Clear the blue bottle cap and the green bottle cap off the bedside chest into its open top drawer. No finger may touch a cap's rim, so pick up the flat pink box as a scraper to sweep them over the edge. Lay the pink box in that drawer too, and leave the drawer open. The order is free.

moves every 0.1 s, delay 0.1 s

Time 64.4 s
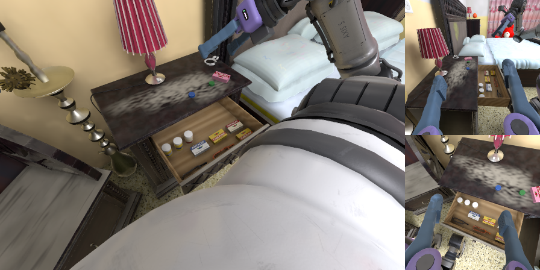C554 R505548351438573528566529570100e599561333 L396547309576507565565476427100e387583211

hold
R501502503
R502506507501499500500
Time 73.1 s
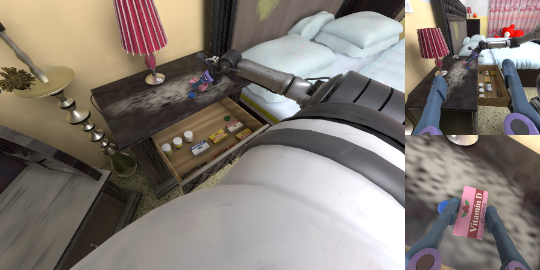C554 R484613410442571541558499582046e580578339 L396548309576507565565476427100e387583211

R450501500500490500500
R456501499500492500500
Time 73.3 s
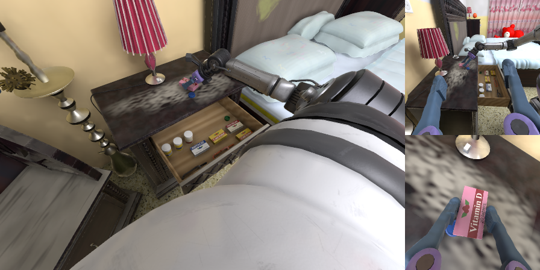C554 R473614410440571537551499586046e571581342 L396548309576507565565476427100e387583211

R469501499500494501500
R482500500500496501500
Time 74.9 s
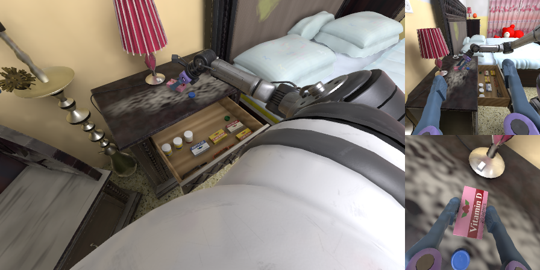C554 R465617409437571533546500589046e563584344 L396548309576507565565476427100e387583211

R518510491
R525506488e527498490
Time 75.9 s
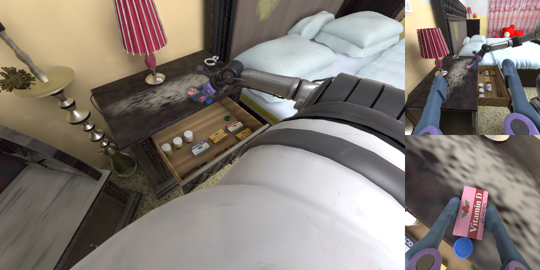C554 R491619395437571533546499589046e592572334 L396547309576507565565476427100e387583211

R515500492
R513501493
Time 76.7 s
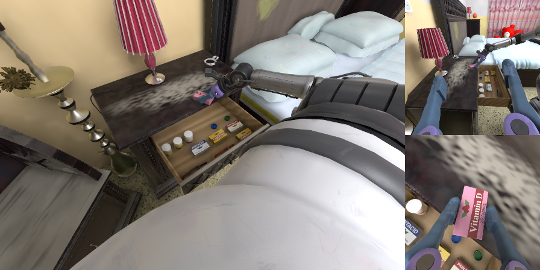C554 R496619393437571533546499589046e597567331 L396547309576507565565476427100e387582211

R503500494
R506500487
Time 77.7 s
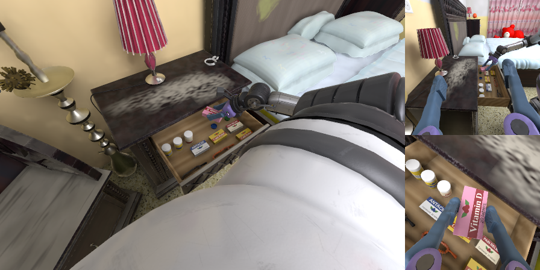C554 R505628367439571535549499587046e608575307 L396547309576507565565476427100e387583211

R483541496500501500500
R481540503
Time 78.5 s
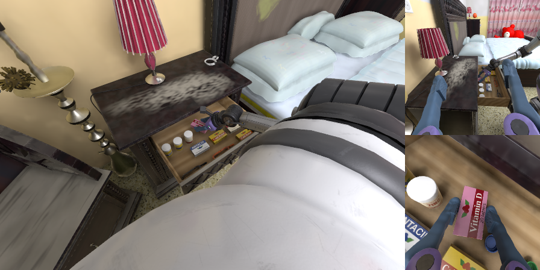C554 R491653376439571536551499586046e589594313 L396547309576507565565476427100e387583211

R500515500e496503499
R500510499e497503499
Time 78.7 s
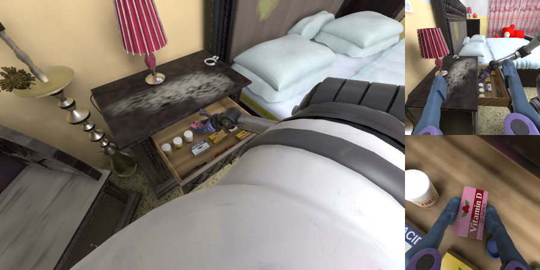C554 R491657376439571536551499586046e588594313 L396547309576507565565477427100e387582211

R500505500e499502499
Re500501499
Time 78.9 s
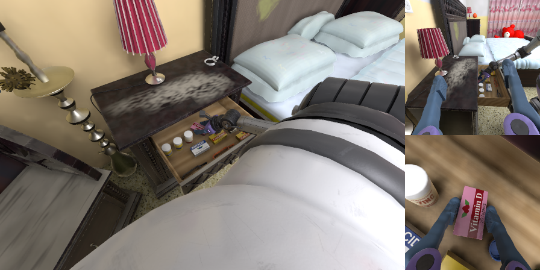C554 R491658377439570537551499586046e588595313 L396547309576507565565476427100e387583211

hold
hold
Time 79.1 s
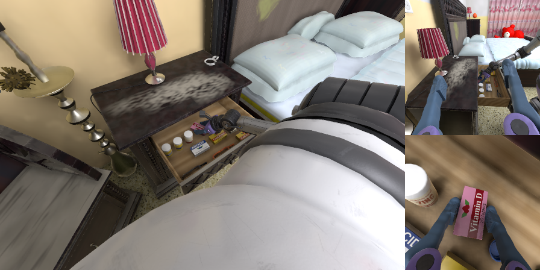C554 R491658377439570537551499586046e588595313 L396547309576507565565476427100e387583211

R500500500500500500515
hold
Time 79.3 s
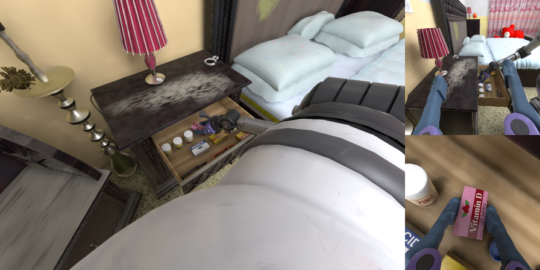C554 R491658376439570537551499586046e588595313 L396547309576507565565476427100e387582211

hold
hold
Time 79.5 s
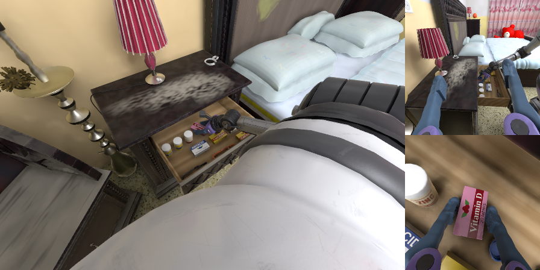C554 R491658377439570537551499586061e588595313 L396547309576507565565476427100e387582211

hold
hold
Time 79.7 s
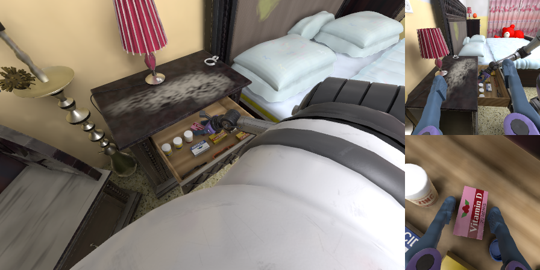C554 R491658377439570537551499586061e588595313 L396547309576507565565476427100e387582211

hold
hold
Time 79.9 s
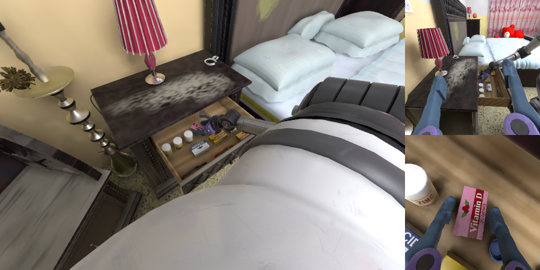C554 R491658377439570537551499586061e588595313 L396547309576507565565476427100e387582211

R501495499500500500518
R502488499
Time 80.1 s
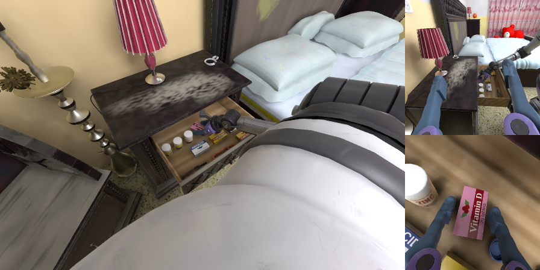C554 R492656376439571536551499586064e588595313 L396547309576507565565476427100e387582211

R503480498
R505474495
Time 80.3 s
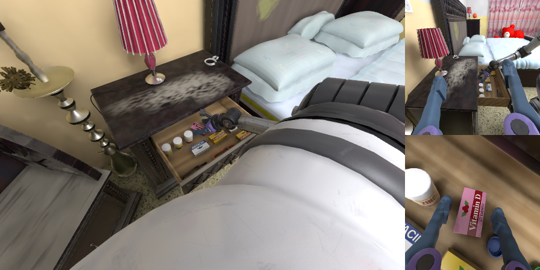C554 R493651376439571537551499586079e590593312 L396547309576507565565476427100e387582211

R510470487
R514468479
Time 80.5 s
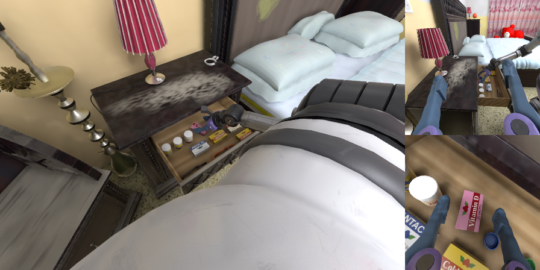C554 R495644372439571537551499586079e594590311 L396547309576507565565476427100e387582211

R515464478
R513460481
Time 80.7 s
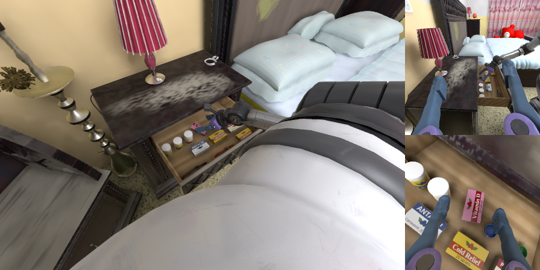C554 R498638368439571537551499586079e600586308 L396547309576507565565476427100e387583211

R511457484
R509456487
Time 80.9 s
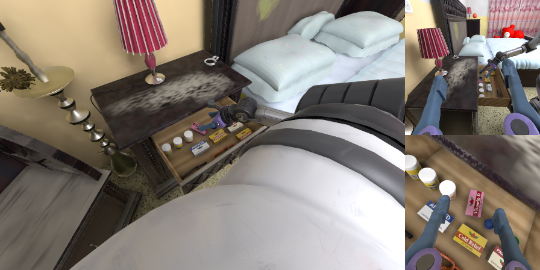C554 R501628364439570537551499586079e604582306 L396547309576507565565476427100e387583211

R507460489e514480498
R506465491
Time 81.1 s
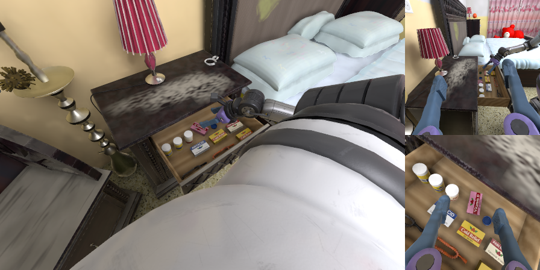C554 R503617361439571537551499586079e607578305 L396547309576507565565476427100e387582211

R504475494
R503485496
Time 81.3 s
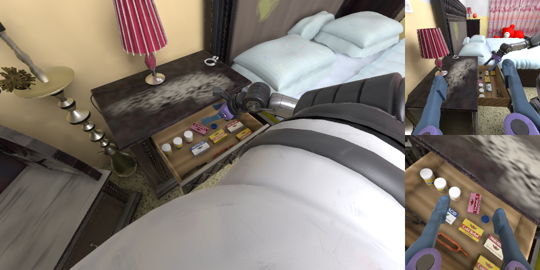C554 R504612360439571536551499586079e609575305 L396548309576507565565476427100e387583211

R501493499
hold
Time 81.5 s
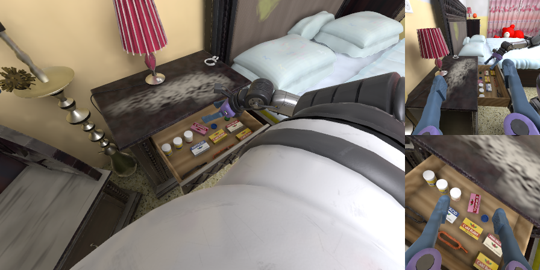C554 R504611360439571536551499586079e609575304 L396547309576507565565476427100e387583211

R500500500
hold
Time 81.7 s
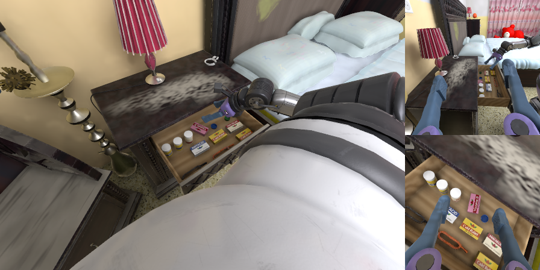C554 R504611360439571536551499586079e609575304 L396548309576507565565476427100e387583211

hold
hold
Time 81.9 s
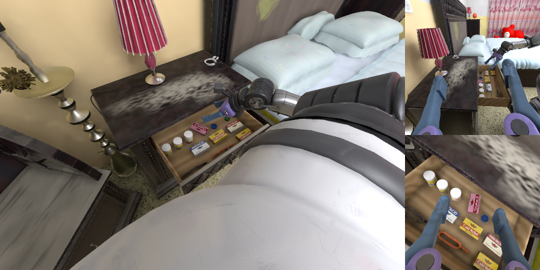C554 R504611360439570537551499586079e609575304 L396547309576507565565476427100e387583211

hold
hold
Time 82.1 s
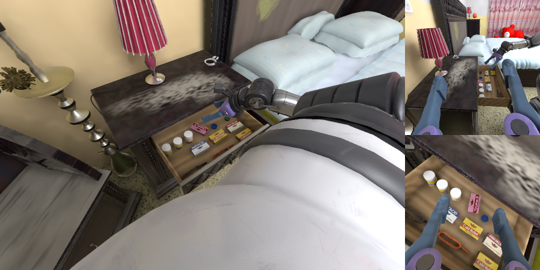C554 R504611360439570537551499586079e609575304 L396547309576507565565476427100e387583211

hold
hold
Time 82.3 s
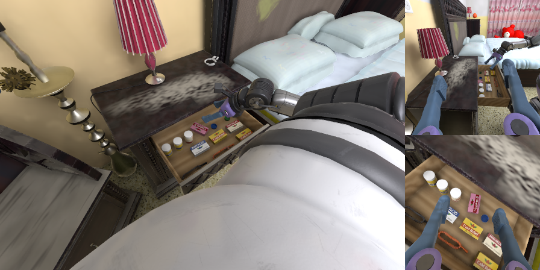C554 R504611360439570537551499586079e609575304 L396547309576507565565476427100e387583211

hold
hold
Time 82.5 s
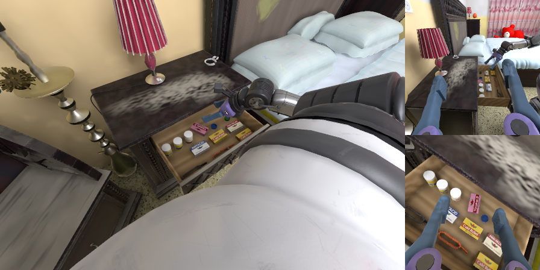C554 R504611360439570537551499586079e609575304 L396547309576507565565476427100e387583211

hold
hold
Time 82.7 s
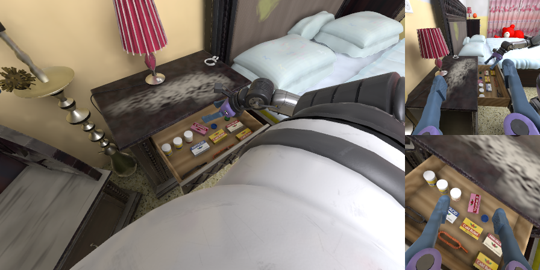C554 R504611360439570537551499586079e609575304 L396547309576507565565476427100e387583211

hold
hold
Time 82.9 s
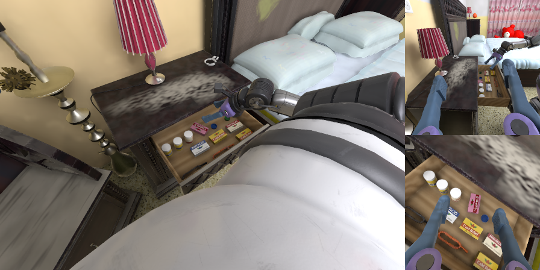C554 R504611360439570537551499586079e609575304 L396547309576507565565476427100e387583211

done
